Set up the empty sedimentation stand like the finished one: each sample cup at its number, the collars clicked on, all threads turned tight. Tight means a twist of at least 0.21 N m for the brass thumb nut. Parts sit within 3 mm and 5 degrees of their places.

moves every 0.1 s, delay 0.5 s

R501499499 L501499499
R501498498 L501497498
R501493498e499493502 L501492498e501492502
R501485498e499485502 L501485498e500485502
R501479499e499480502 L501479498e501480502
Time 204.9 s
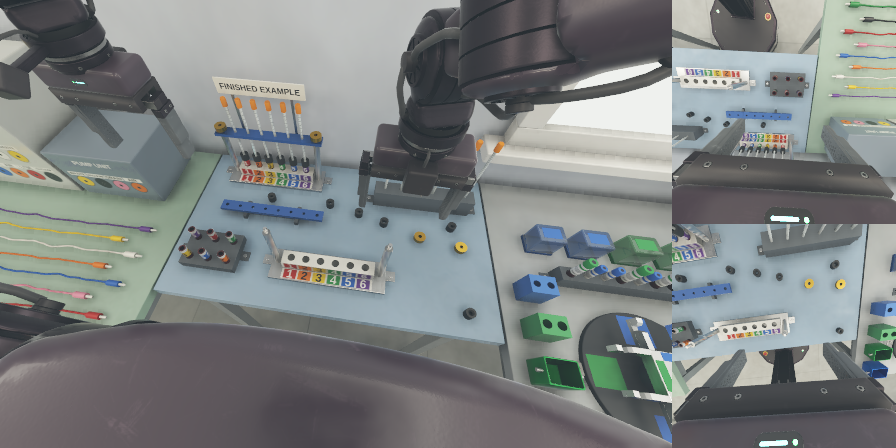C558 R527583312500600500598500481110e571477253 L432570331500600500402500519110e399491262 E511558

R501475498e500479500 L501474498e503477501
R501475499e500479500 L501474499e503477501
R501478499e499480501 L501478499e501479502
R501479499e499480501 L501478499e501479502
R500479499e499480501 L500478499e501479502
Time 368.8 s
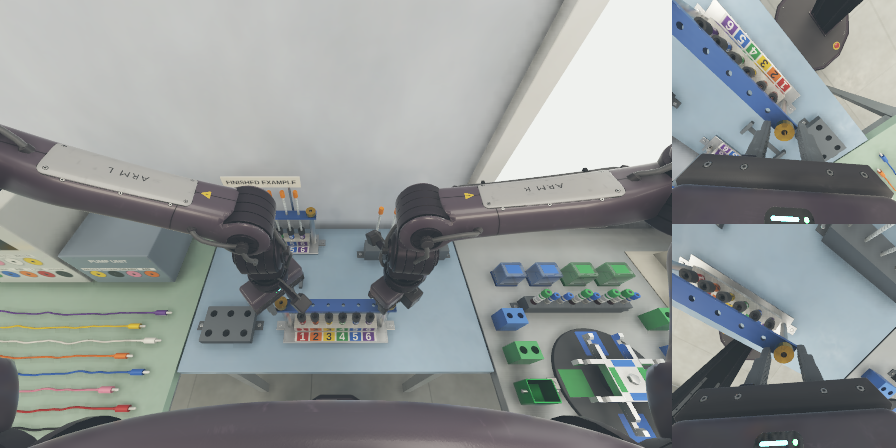C552 R532643308500600500574500568037e598545301 L472643308500600500433500426037e410534301 E500552

R501499499500448500500 L500499499500448500500
R500499499500448500500e496490501 L500500498500448500500
R500500499500447500500 L500499499500447501500
R500500499500447500500e492489502 L500499499500447501500
R500499499500448500500 L500500499500447500500
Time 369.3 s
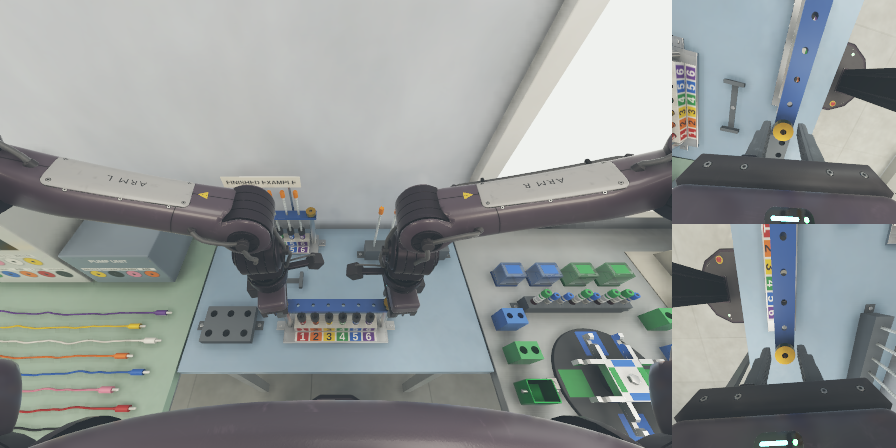C552 R531643308500600500482500598037e596541301 L471643308500600499527499404037e407539300 E500552

R500499499500447500500 L501500499500447500500e497506499
R500499498500447500500 L500499499500448500500
R500499499500447500500e500500500 L500499498500448501500e501500502
R500500499500447500500 L500499498500447501500e503495502
R501500499500448500500e497498501 L501499499500447500500
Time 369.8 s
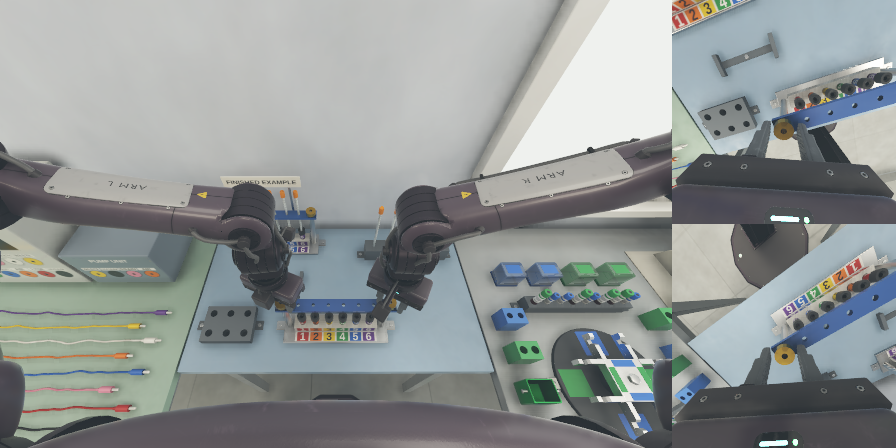C552 R532643308500600500404500529037e593534302 L471643308500600499598500480037e404546299 E500552

R500499499500448500500e502503500 L501500499500447500500
R500499499500447500500 L500500499500447500500e503500501
R500499499500448500500e500501500 L500499499500448500500e502495501
R500499499500451500500e502503500 L500499499500451500500
R500500499500462500500 L500500498500462501500
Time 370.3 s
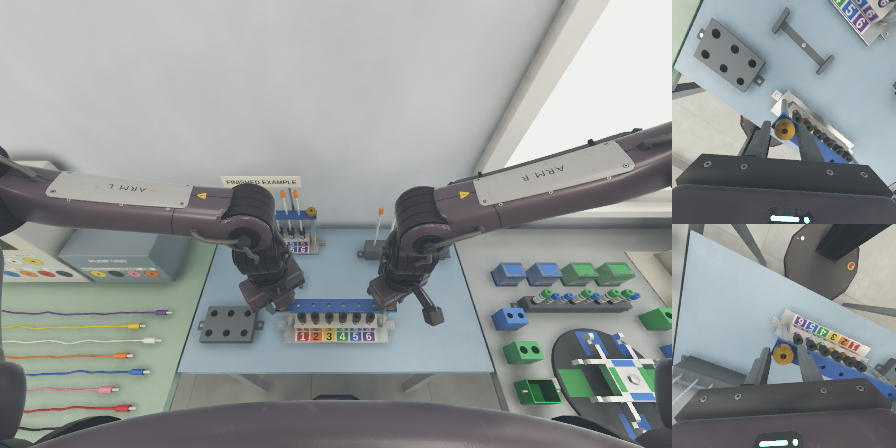C552 R531643308500600500418500442037e592532302 L471643308500600500576500565037e405546300 E500552

R500500499500475500479 L500499499500475501479
R500499499500487500500 L500499500500487500500
hold
hold
hold
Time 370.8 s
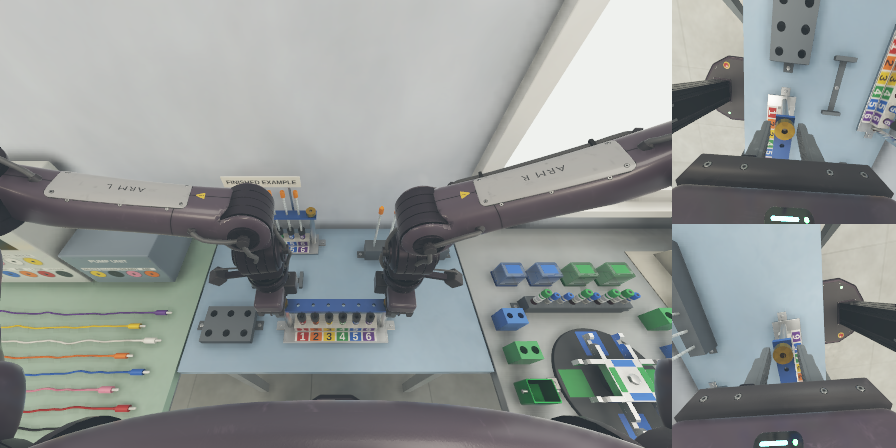C552 R531643308500600500509500400037e592532302 L472643308500600500481500598037e404547299 E500552

hold
hold
hold
hold
hold
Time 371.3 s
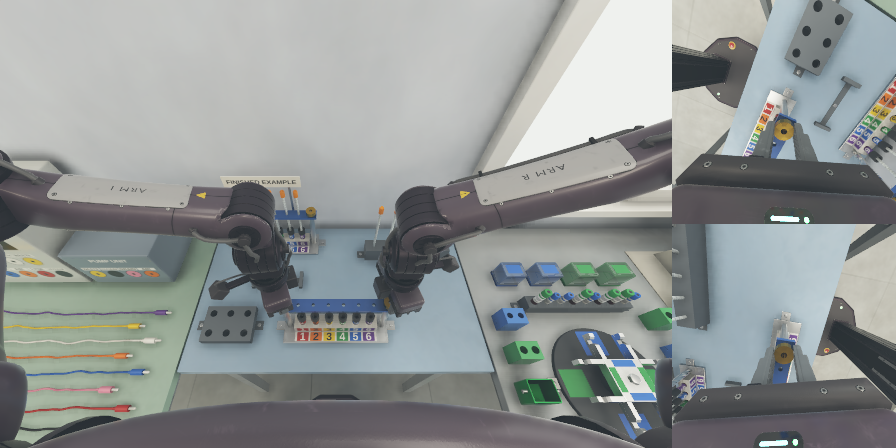C552 R531643308500600500526500404026e592531302 L472643308500600500465500594025e404548299 E500552

L500499497
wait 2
R501500498500509500500 L500500497500509500500
R501500498500520500500 L500500497500519500500
R501500498500534500500 L500500497500532500500e501495501
R501500498500547500500 L500500497500545500500
R501500498500553500500 L500500497500551500500e504491502
R501499498500554500500 L500499497500552500500
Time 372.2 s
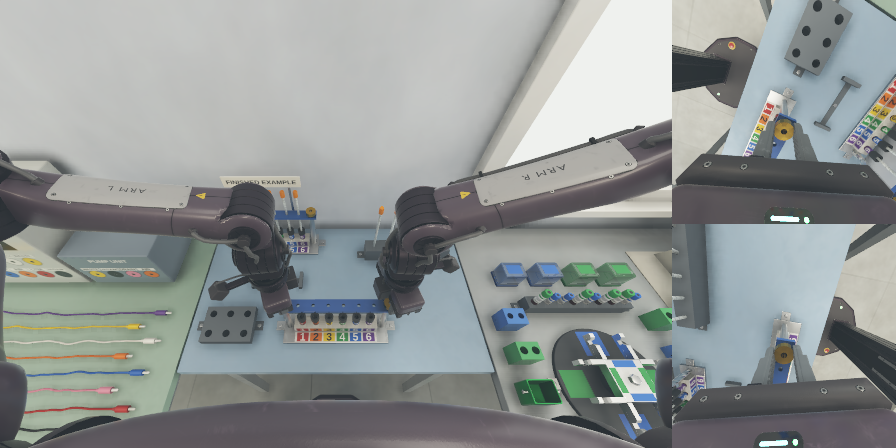C552 R531643308500600500524500403025e592531301 L472643308500600500467500594025e404548299 E500552

R501499497500554500500e505509499 L500499497500551500500
R501499497500554500500 L500499497500549500500
R501499497500554500500 L500499497500541500500
R500499497500552500500 L500499497500532500500e502494501
R500499497500544500500 L500499497500525500500
